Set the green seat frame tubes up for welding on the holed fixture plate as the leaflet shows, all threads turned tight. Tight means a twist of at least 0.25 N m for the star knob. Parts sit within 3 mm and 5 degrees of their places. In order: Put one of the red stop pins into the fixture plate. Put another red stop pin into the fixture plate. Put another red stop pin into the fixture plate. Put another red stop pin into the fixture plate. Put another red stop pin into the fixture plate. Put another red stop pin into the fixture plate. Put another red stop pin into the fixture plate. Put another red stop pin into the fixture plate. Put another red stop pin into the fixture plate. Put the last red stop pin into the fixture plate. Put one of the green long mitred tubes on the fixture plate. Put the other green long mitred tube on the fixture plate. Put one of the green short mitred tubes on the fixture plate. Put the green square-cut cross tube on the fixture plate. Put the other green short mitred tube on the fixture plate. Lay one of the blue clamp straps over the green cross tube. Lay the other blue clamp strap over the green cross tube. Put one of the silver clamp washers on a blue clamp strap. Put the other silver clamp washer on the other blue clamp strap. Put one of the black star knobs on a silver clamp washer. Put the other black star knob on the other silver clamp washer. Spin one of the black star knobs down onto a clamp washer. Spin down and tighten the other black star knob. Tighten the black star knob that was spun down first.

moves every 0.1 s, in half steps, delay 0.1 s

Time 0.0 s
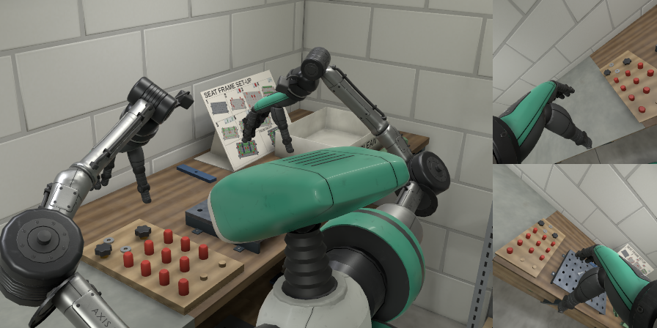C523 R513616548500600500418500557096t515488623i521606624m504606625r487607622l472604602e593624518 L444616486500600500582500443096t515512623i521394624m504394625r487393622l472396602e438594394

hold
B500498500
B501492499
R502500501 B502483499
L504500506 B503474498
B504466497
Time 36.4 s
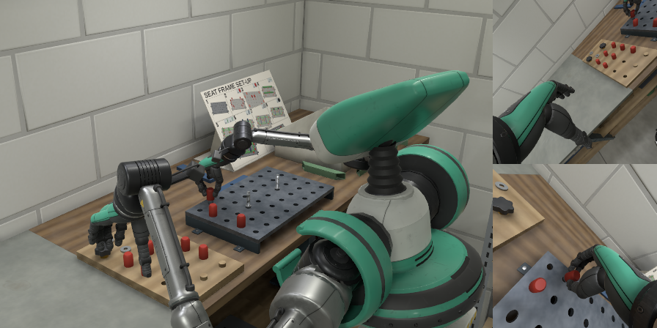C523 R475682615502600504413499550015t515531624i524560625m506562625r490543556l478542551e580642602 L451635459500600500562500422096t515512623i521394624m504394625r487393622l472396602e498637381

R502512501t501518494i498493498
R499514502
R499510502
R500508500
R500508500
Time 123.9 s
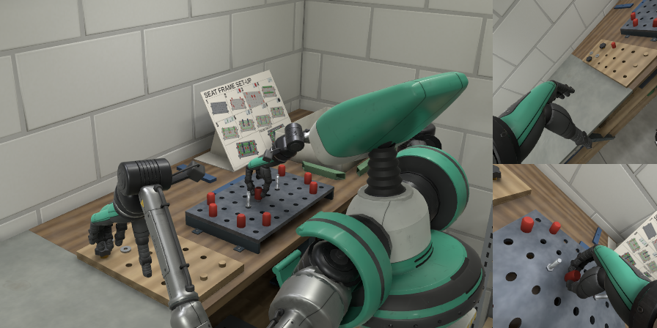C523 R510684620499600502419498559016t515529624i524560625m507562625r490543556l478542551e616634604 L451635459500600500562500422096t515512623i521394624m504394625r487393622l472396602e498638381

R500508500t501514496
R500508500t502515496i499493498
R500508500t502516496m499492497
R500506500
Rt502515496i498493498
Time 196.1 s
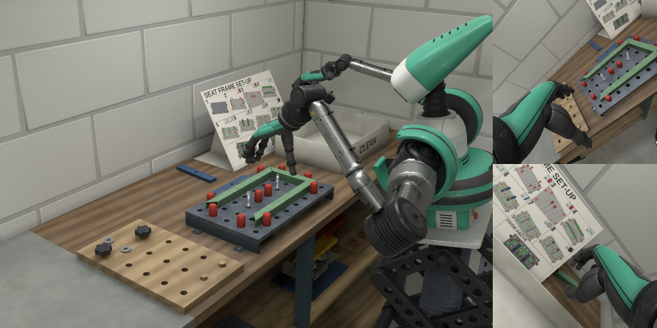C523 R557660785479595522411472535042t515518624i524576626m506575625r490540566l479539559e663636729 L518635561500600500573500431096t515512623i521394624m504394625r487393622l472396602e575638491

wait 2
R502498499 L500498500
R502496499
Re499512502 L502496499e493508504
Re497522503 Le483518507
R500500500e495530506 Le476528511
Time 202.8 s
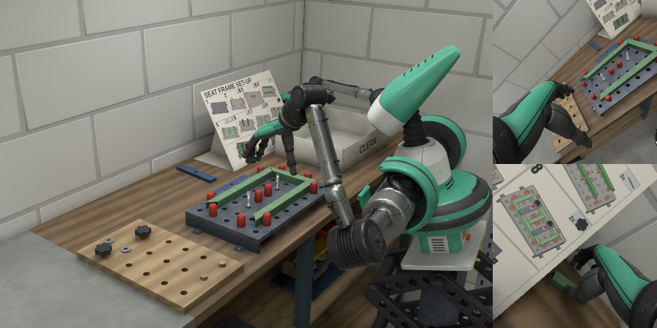C523 R538687809479595522411472535042t515518624i524576626m506575625r490540566l479539559e624648728 L518635561500600500573500431096t515512623i521394624m504394625r487393622l472396602e559654500

Re493488496
hold
Re493490496
hold
hold
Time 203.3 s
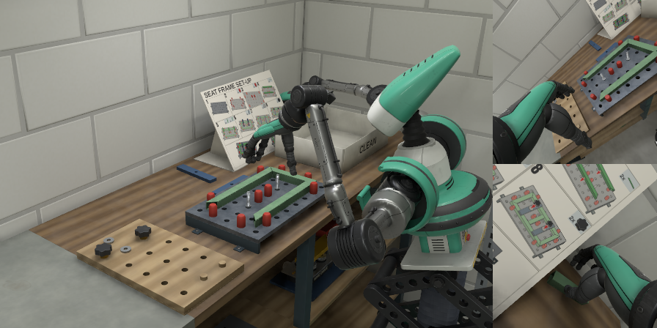C523 R538688809480595522411473535042t515518624i524576626m506575625r490540566l479539559e623645727 L518635561500600500573500431096t515512623i521394624m504394625r487393622l472396602e559654500

hold
R500506500
R501514502
R501522502
R501528502498500501500
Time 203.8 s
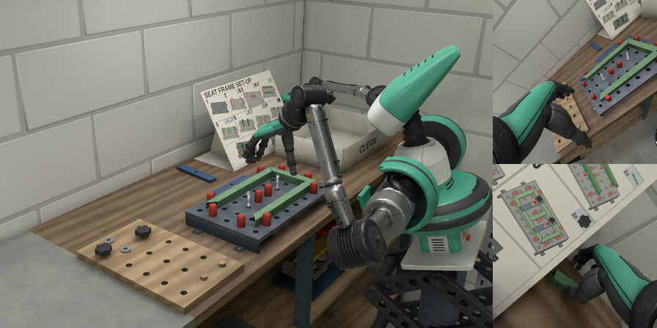C523 R538690809480595522411473535042t515518624i524576626m506575625r490540566l479539559e622646727 L518635561500600500573500431096t515512623i521394624m504394625r487393622l472396602e559654500

R500532500
R500532500e506520505
R500524500e506518507
R502516499e504510505
R500506500e500504500
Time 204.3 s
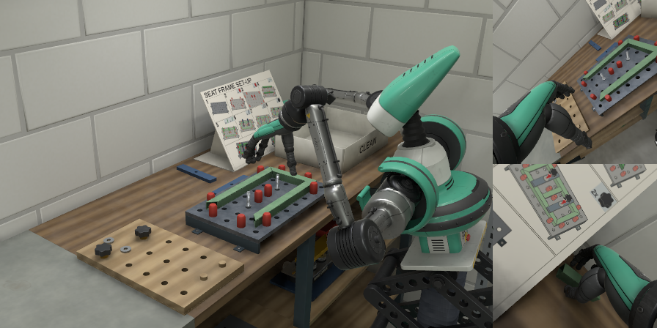C523 R538697809479595521411473535042t515518624i524576626m506575625r490540566l479539559e623650728 L518635561500600500573500432096t515512623i521394624m504394625r487393622l472396602e559654500

Re500504500
hold
hold
R500500500502500499500t500501501i500496500m500498501
R498500501t500507501i500490500m500493501
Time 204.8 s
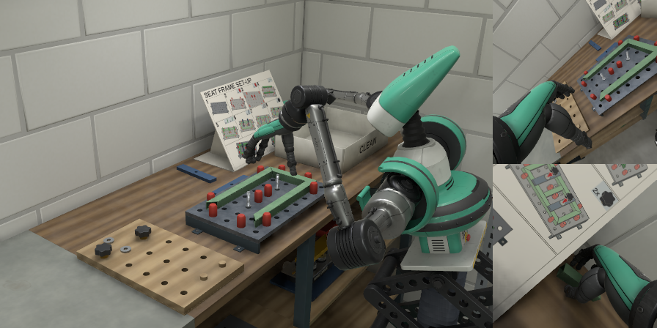C523 R538698809479595522411473536042t515519624i524576626m506575625r490540566l479539559e623651728 L518635561500600500573500432096t515512623i521394624m504394625r487393622l472396602e558654500

Rt500511500i500487499m500489500
Rt500512500i500491500m500487500
Rt500505500i500494500m500494500
Rt500501500i499499500m500500499
Rt501511497i499494498m500495497r500500499l500500499
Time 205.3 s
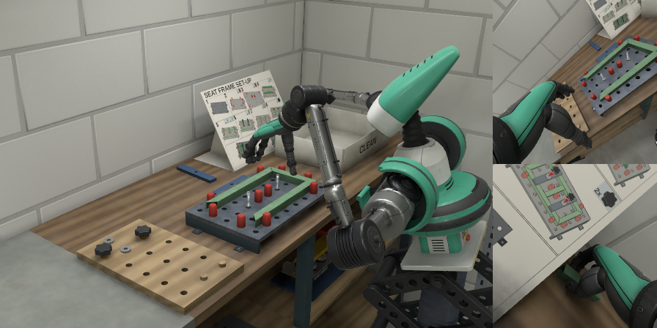C523 R538698810480595522411473535023t515526625i524564626m506565626r490540566l479539559e623651728 L518635561500600500573500432096t515512623i521394624m504394625r487393622l472396602e558654500

R502498499t503523492i498489496m500490495r500500497l500500497
R504488501t504530488i498485494m500486494l501500497
R506472500r500500497e511492503
R510450497500502500500t503529489i497484495m499485494r500500497l501501498e521484506
R515432493i497485495l501500498e526472509
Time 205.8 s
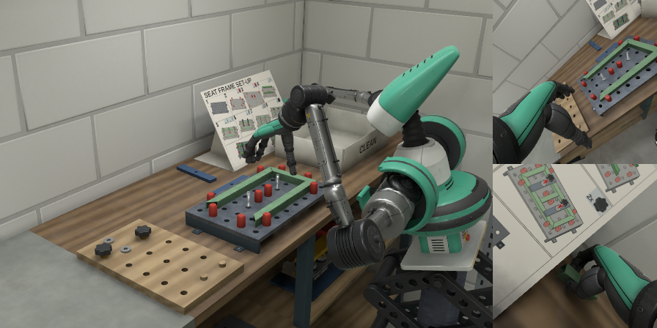C523 R539694810480595522411473535020t515529624i524563625m507564625r490540563l479539557e624650728 L518635561500600500573500431096t515512623i521394624m504394625r487393622l472396602e559654500

R525414484500500500500r500500497l500500498e545462511
R534408473r500500497l500500498e569458513
R544410460t503528489i498486495m499487494l500500498e583460513
R549420448499500498500t502527490m499488495r500501497l500501498e590472506
R550430445e581486505
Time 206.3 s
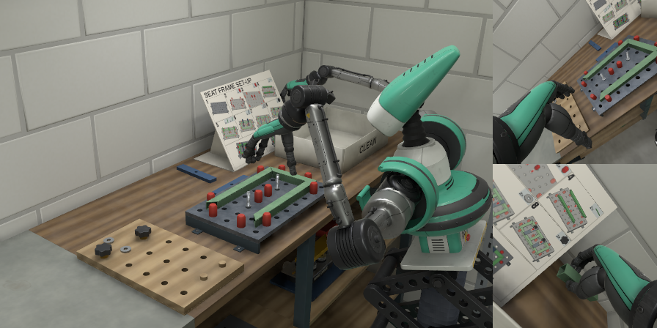C523 R547672802480595522411473536020t515528624i523563625m506563625r490540559l479540553e640640730 L518635561500600500573500431096t515512623i521394624m504394625r487393622l472396602e559654500

R545440449e570500502
R534454461i499487496r500501499l500501499
R524468474
R511486488
R503496495t502526491r499501499
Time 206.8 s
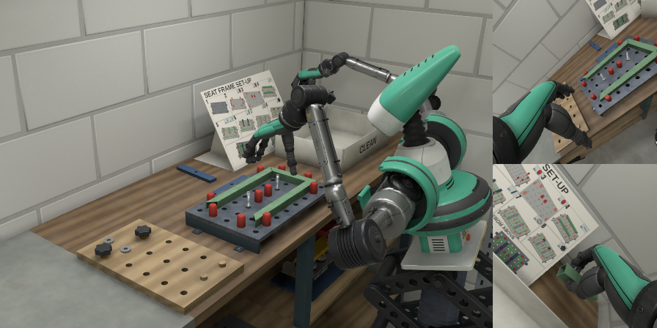C523 R556659792480595522411473536020t515528624i524563625m506564625r490541557l478541551e656639730 L518635561500600500573500431096t515512623i521394624m504394625r487393622l472396602e559654500

hold
Rt502525491i498488496m500488495r499501499
Rm500489495r500501499
Re497508503
hold
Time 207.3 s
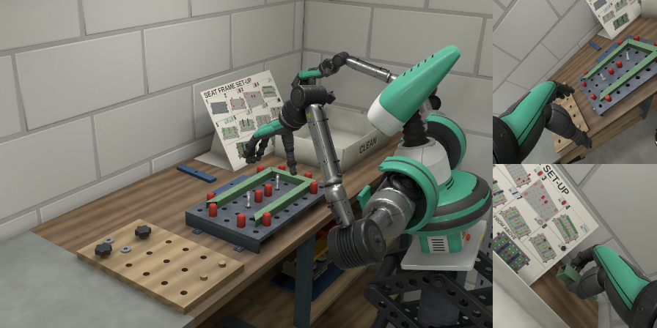C523 R556659792480596522410473536020t515528624i524563625m507564625r490542556l478542551e657639730 L518635561500600500573500431096t515512623i521394624m504394625r487393622l472396602e559654500

Re497518505
R500496500e495524506
Re497516503
hold
hold
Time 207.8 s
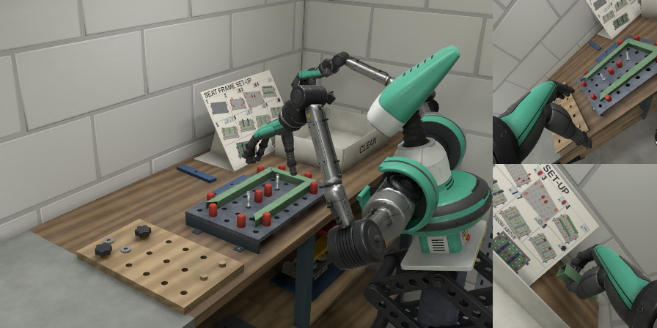C523 R556659792480596522410474536020t515528624i524563625m507564625r490543556l478542551e656643731 L518635561500600500573500432096t515512623i521394624m504394625r487393622l472396602e559654500

R502496499
hold
hold
R500498479502496499500 L500500500
R502496458502490499500
R505496432502484499500
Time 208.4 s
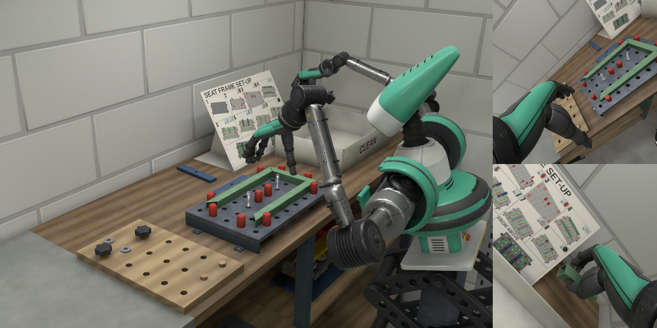C523 R556659789480596522410473534020t515528624i524563625m507564625r490543556l478542551e657644731 L518635561500600500573500432096t515512623i521394624m504394625r487393622l472396602e559654500

R503496413500480500500
R503496399499476498500
R503496391499472498500
R504498388499472498500
R504498388499474498500
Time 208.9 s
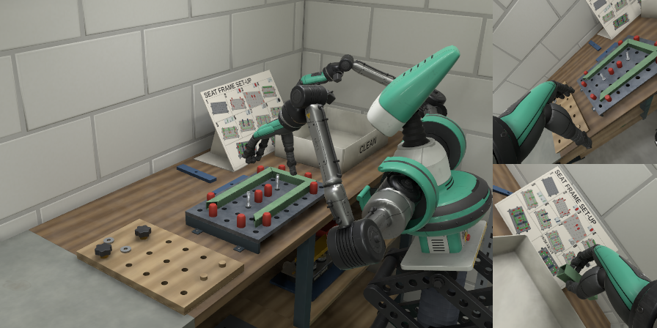C523 R556658763476596518404474514020t515528624i525563625m507564625r490543556l478542551e665647731 L518635561500600500573500431096t515512623i521394624m504394625r487393622l472396602e559654500

R501498387499474498500
R500496387499474498500
R498498388499474498500e503494497
R496498389499474498500e498488499
R494498389499474498500e490488501
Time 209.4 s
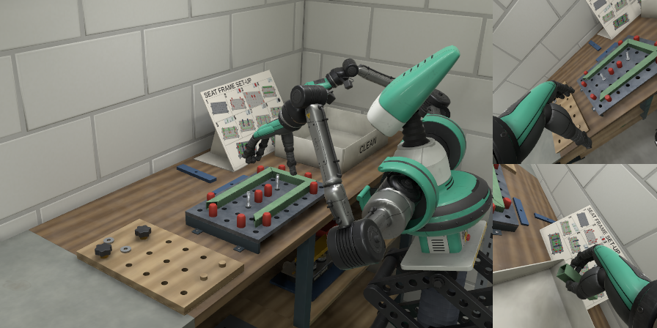C523 R555658733474596512404475491020t515528624i525563625m507564625r490543556l478542551e669649730 L518635561500600500573500431096t515512623i521394624m504394625r487393622l472396602e559654500

R489500388499474498500e482486501
R486500389499474498500e478482503
R484500390499474498500
R480500391499474498500
R478502392500476500500
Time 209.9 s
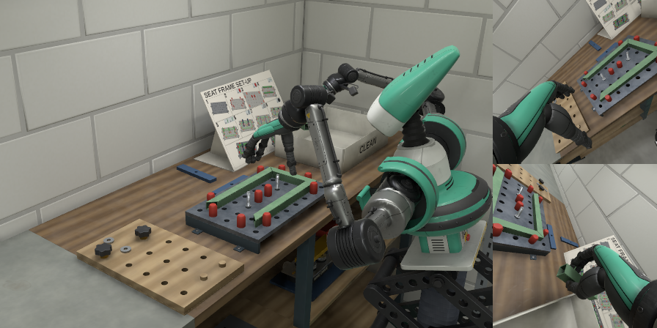C523 R550658703474596506408477468020t515528624i525563625m507564625r490543556l478542551e663644730 L518635561500600500573500431096t515512623i521394624m504394625r487393622l472396602e559654500

R476502392500476500500e447472497
R472502394500476500500e444466494
R469504397500476500500e434466489
R468504395500476500500e426470485
R468504395500476500500e423472479
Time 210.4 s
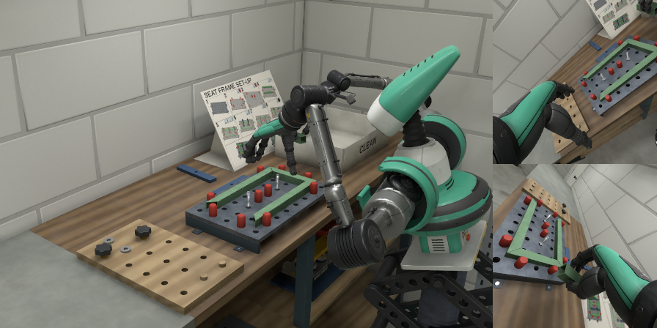C523 R542659674474597500418478448020t515528624i525563625m507564625r490543556l478542551e647636729 L518635561500600500573500431096t515512623i521394624m504394625r487393622l472396602e559654500

R466504395500478500500e423470473
R466504395500478500500e421472467
R468504395502478499500e418480462
R469502397500476500500e420484457
R468506401500476500500
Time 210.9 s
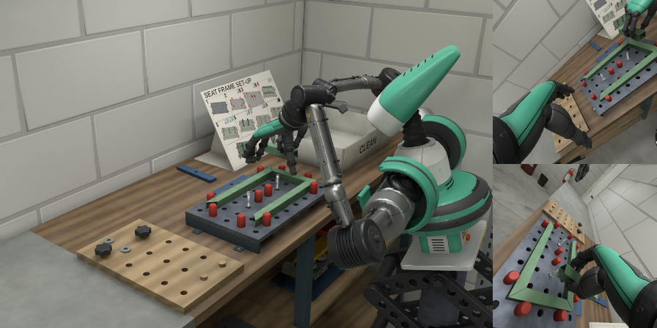C523 R532661645476597495431479431020t515528624i525563625m507564625r490543556l478542551e625628722 L518635561500600500573500431096t515512623i521394624m504394625r487393622l472396602e559654500

R469512411501480502500
R470522421501484502500
R472534435e448504459
R474546449e462500465
R480538468e477502478
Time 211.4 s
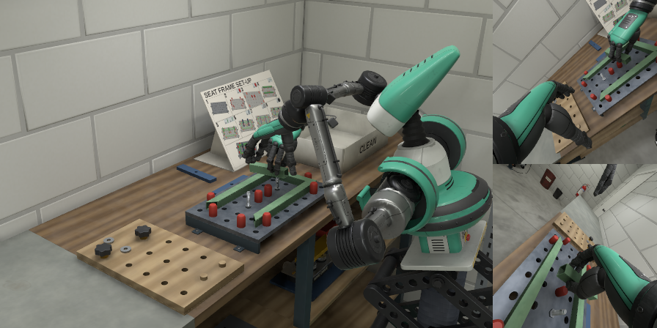C523 R524668623477597492441480422020t515528624i525563625m507564625r490543556l478542551e606628710 L518635561500600500573500432096t515512623i521394624m504394625r487393622l472396602e559654500

R489526484e486506489
R494512495e494502495
Re497500497
R500500500
hold
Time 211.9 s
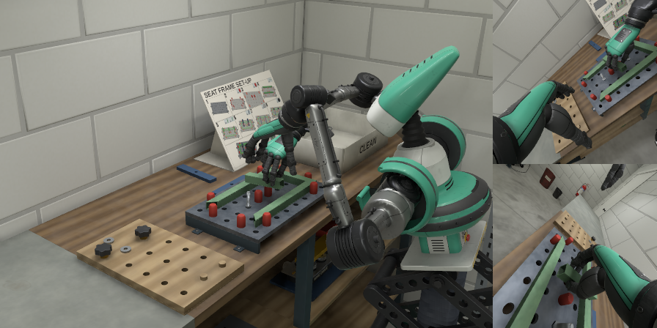C523 R521673619477597492441479422020t515528624i525563625m507564625r490543556l478542551e602629706 L518635561500600500573500431096t515512623i521394624m504394625r487393622l472396602e558654500

R500500500500498500500
hold
hold
hold
R502498499501502502500
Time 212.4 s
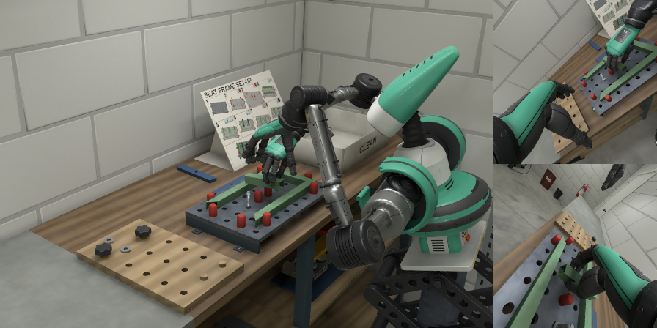C523 R521674619477597492442479421020t515528624i525563625m507564625r490543556l478542551e601629707 L518635561500600500573500432096t515512623i521394624m504394625r487393622l472396602e558654500

R502502501501504502500
R502504501501504502500
R502504499501504502500
R502506499
R502508499
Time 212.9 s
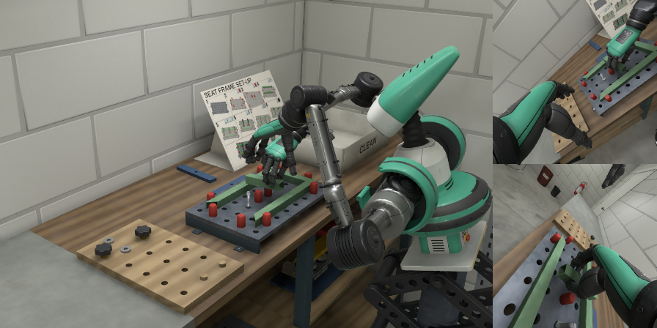C523 R521675619475597493439479423020t515528624i525563625m507564625r490543556l478542551e602628706 L518635561500600500573500432096t515512623i521394624m504394625r487393622l472396602e558654500

R502508499
R502508499
R502510499
R500510500e499496496
R499508502
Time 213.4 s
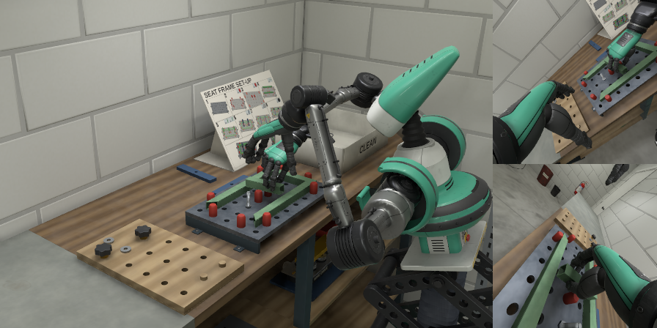C523 R522678619475597493439479423020t515528624i525563625m507564625r490543556l478542551e602629707 L518635561500600500573500432096t515512623i521394624m504394625r487393622l472396602e558654500

R499504502
R497502503
R495502504
R497504503
R501506502503500503500
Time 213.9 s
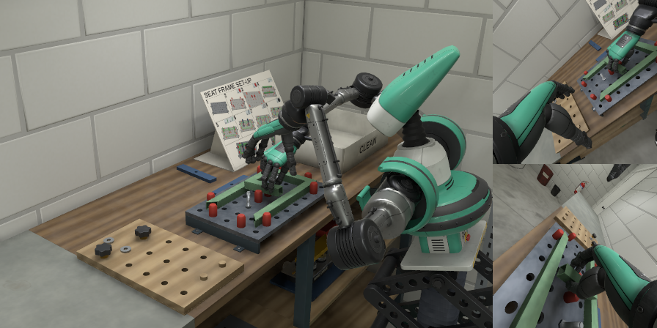C523 R521679620476597493439479423020t515528624i525563625m507564625r490543556l478542551e601629706 L518635561500600500573500431096t515512623i521394624m504394625r487393622l472396602e559654500

R502508499504500505500
R502510499504500505500t503525491i498489497
R500510500
R500508500503500503500
R502508499
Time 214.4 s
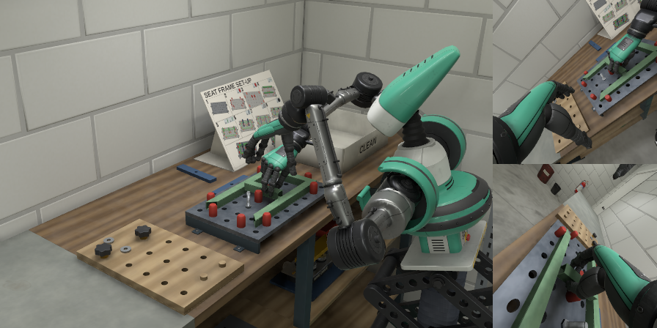C523 R521682620473596495440479423020t516528624i525563626m507564625r490543556l478542551e601628706 L518635561500600500573500432096t515512623i521394624m504394625r487393622l472396602e559654500

R502508499501502504500
R502508499501502504500t502524492
R502508499503500503500
R502508499503500503500t502523492i498489497
R502508499
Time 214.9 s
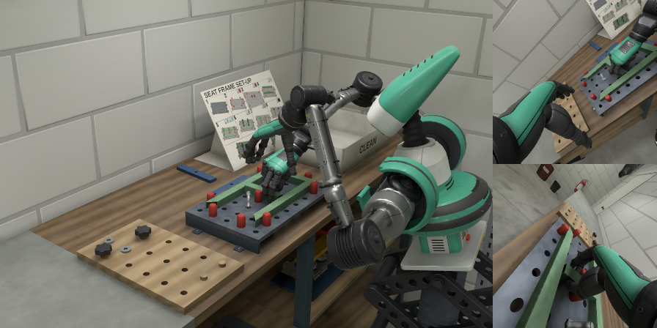C523 R521685620470595497440479422020t516528624i525563626m507564625r490543556l478542551e601628706 L518635561500600500573500431096t515512623i521394624m504394625r487393622l472396602e559654500

R502506499501500502500
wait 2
Rt501517495i498492497m499492497
Rt500506499i499497499m500497499
Rt500499500i500501500m500501500
Rt500499500m500501500
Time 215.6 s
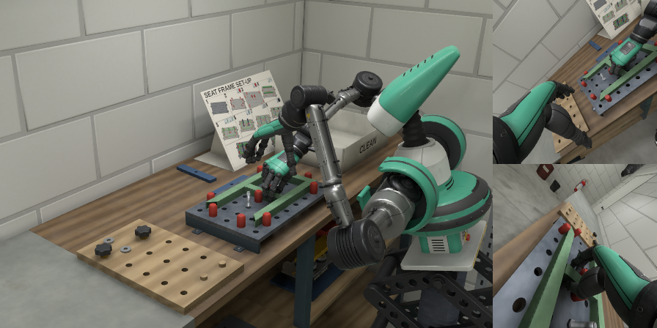C523 R521686620469595498441479422021t516527625i524563626m507564625r490543556l478542551e601628705 L518635561500600500573500431096t515512623i521394624m504394625r487393622l472396602e559654500

Rt500499500i500502500m500502500
Rt500498500i500502500m500502500
Rt500495500i500507500m500506500r500499501l500499501
Rt500492500i500510500m500508500r500497503l500499504
Rt500494500i499508500r500498506l500499503
Rr500499504l501499506
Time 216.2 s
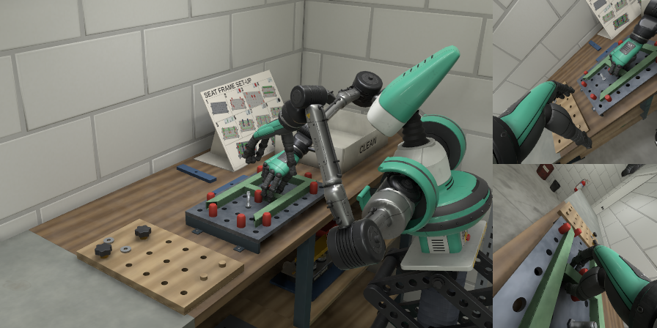C523 R521686620469595498441479422034t515522625i524571626m507571626r490541557l478541552e601628705 L518635561500600500573500432096t515512623i521394624m504394625r487393622l472396602e559654500

Rr500500503l501499504
Rt500499500r500501504l501499504
hold
Rr500501503
R500498500r500500502l500500501
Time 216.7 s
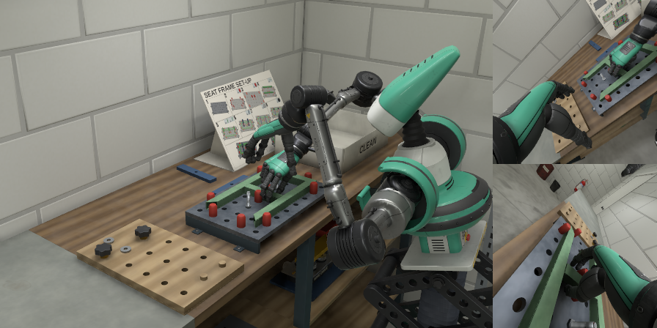C523 R521686620469595498441479422040t515519624i523575626m507574626r490541564l479539559e601628705 L518635561500600500573500431096t515512623i521394624m504394625r487393622l472396602e559654500

R500496500
R502492499r500499501
R504480501e505488496
R506462500t500501500e513482500
R509436502e518480505
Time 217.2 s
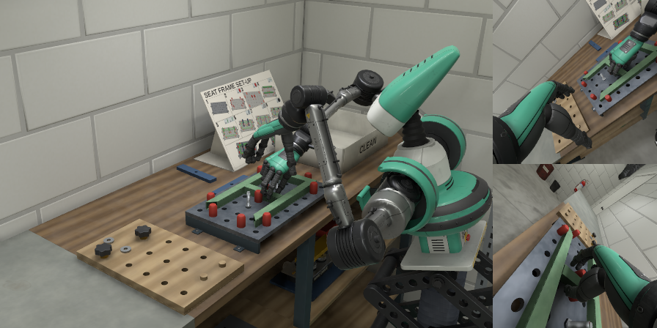C523 R522683620469595498441479422041t515519625i523575626m507574626r490540566l478539560e602626705 L518635561500600500573500431096t515512623i521394624m504394625r487393622l472396602e559654500

R515416508e524480510
R522408525e534484521
R531414541e543490531
R533436555500506500500e552490534
R530462560498516501500
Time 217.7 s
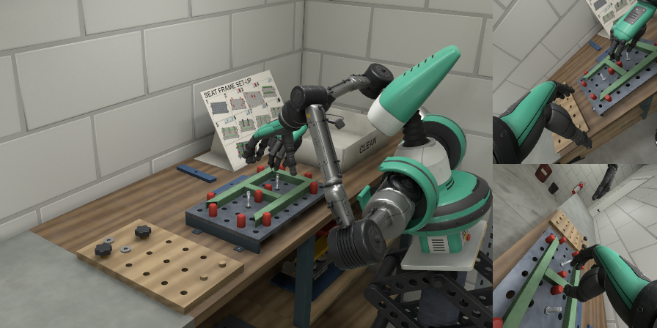C523 R527661626468595498440478423040t515520625i523575626m507574626r490540566l478539560e610622709 L518635561500600500573500431096t515512623i521394624m504394625r487393622l472396602e559654500

R524484551496528499500
R522494546494536500500
R529498560494538502500
R538498585494538502500
R544500597494538502500
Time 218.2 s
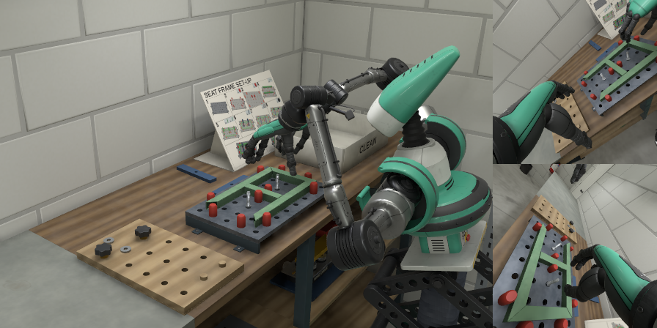C523 R535658642467595503421474444040t515520625i523575626m507574626r490540566l478539560e626619716 L518635561500600500573500431096t515512623i521394624m504394625r487393622l472396602e558654500

R545500599494538502500
R542500598494538500500e571548541
R542498598494536500500e567556536
R543500600494538500500
R544500599496538499500
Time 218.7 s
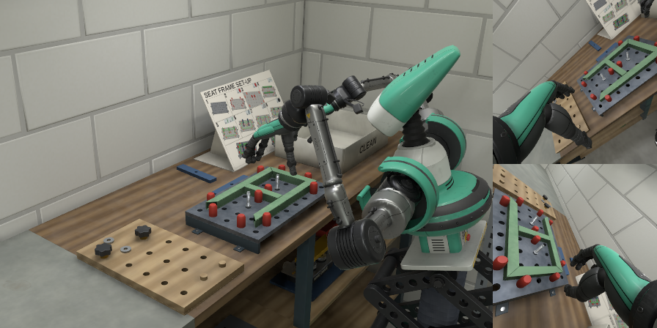C523 R547658669468594508407470477040t515520625i523575626m507574626r490540566l478539560e647629727 L518635561500600500573500431096t515512623i521394624m504394625r487393622l472396602e559654500

R544500597496538499500
R542500598494538500500
R542500598494538500500
R541500594496538499500
R536500579496538499500
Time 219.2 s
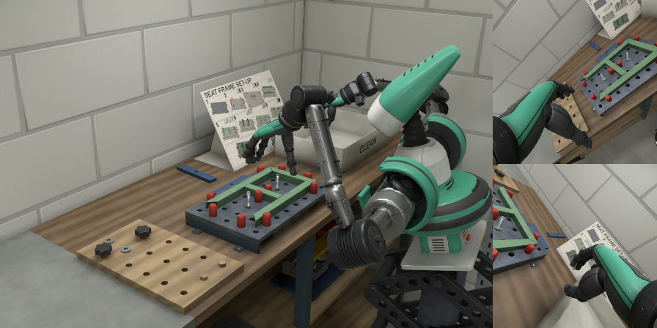C523 R560658696470595513406469513040t515520625i523575626m507574626r490540566l478539560e666642729 L518635561500600500573500431096t515512623i521394624m504394625r487393622l472396602e559654500

R528500567496538501500
R526500559496538501500
R526500557494538500500
R526500559494538500500
R529498560494538500500
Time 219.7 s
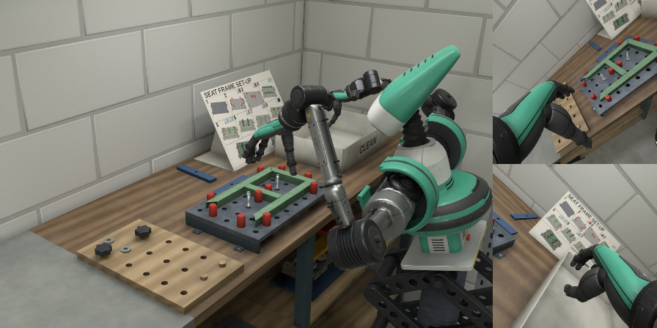C523 R568658713475595517417469547040t515520625i523575626m507574626r490540566l478539560e674649728 L518635561500600500573500432096t515512623i521394624m504394625r487393622l472396602e559654500

R536498573496538499500
R544500585498536499500
R549500592498536499500
R552500595498538499500
R554500597498538499500
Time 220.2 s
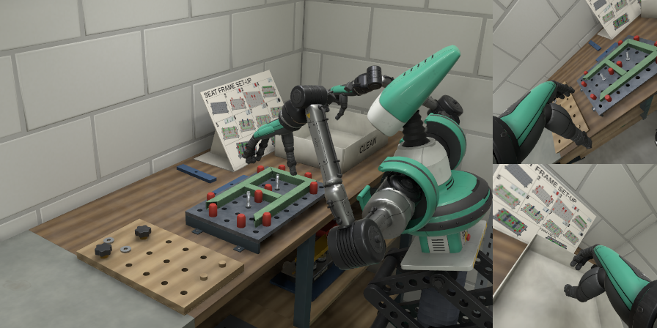C523 R580658735481596521438472574040t515520625i523575626m507574626r490540566l478539560e679654727 L518635561500600500573500431096t515512623i521394624m504394625r487393622l472396602e559654500

R555502594498536499500
R557500593498536499500
R557500592498538499500
R555500586498538501500e506510498
R551502579498538501500e502508499
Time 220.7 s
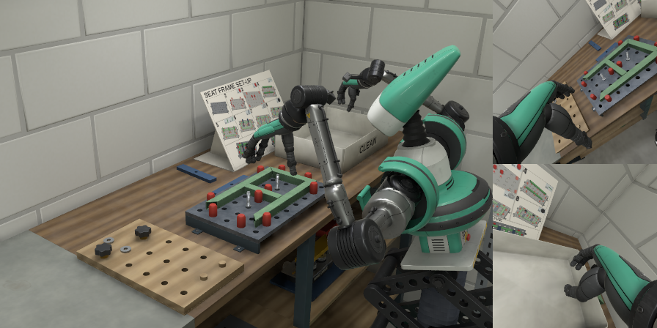C523 R597658761490597523468475591040t515520625i523575626m507574626r490540566l478539560e685658724 L518635561500600500573500431096t515512623i521394624m504394625r487393622l472396602e559654500

R544500570498536499500e497500503
R537498560499532498500e495494504
R530498543499524498500e495494504
R519500528499518498500e497496503
R508500514e498498501
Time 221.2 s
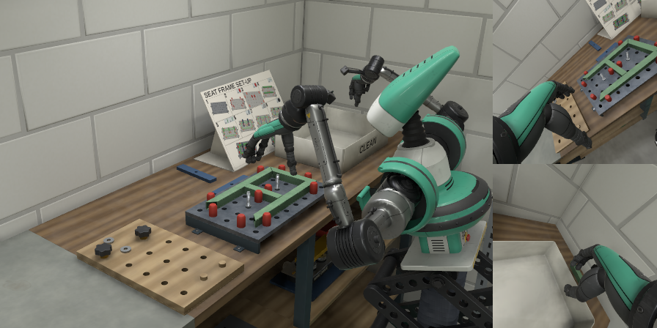C523 R608658776497597523495477597040t515520625i523575626m507574626r490540566l478539560e684659725 L518635561500600500573500432096t515512623i521394624m504394625r487393622l472396602e558654500

Re500500500
hold
hold
R507500510500506500500
R516502525498514501500
R526502538498522501500
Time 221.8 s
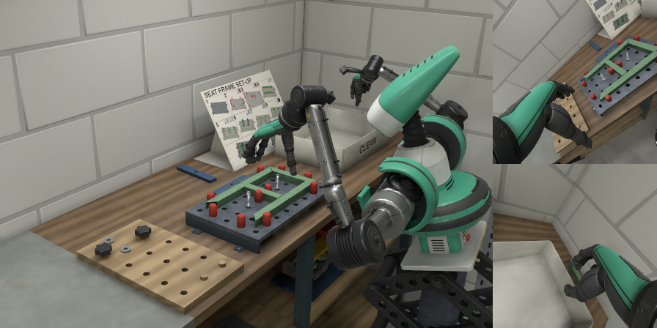C523 R609658778498597523498477597040t515520625i523575626m507574626r490540566l478539560e684658725 L518635561500600500573500432096t515512623i521394624m504394625r487393622l472396602e558654500

R534504550498530501500
R539504559498534501500
R542504565496536499500
R542504565496538499500
R540504563498538501500
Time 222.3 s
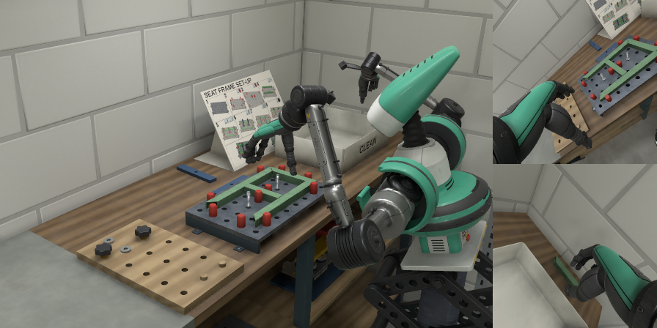C523 R619660792503598519525480595040t515520625i523575626m507574626r490540566l478539560e680656726 L518635561500600500573500431096t515512623i521394624m504394625r487393622l472396602e558654500

R536508556498538501500
R531512549498538499500
R531526547498532499500
R531542549498524501500
R527568542497512503500
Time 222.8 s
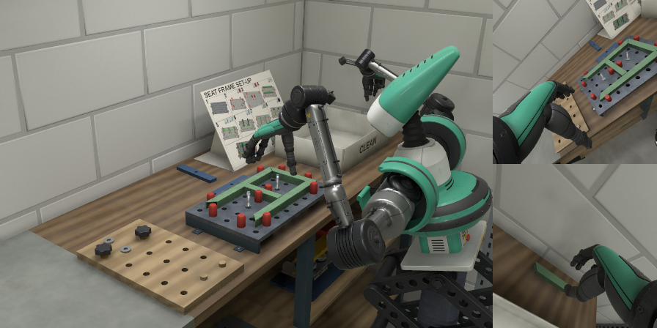C523 R629663807509599514556483581040t515520625i523575626m507574626r490540566l478539560e672653729 L518635561500600500573500432096t515512623i521394624m504394625r487393622l472396602e558654500

R520588532497504503500
R514586519497500503500
R509570510
R504544505
R501524502
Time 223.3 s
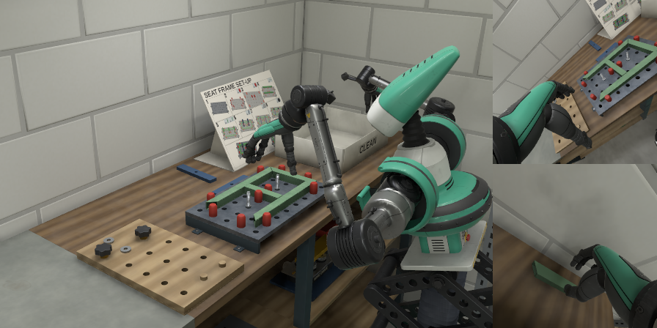C523 R634684814508599510560487579040t515520625i523575626m507574626r490540566l478539560e675656729 L518635561500600500573500432096t515512623i521394624m504394625r487393622l472396602e558654500

R500510500498500501500
hold
R500502500
hold
hold
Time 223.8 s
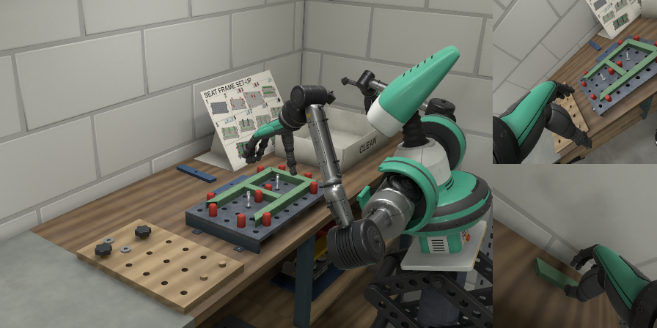C523 R635687814507599509560488579040t515520625i523575626m507574626r490540566l478539560e675657729 L518635561500600500573500431096t515512623i521394624m504394625r487393622l472396602e558654500

hold
R500504500
R500512500
R499522498
R499528498
R500530500
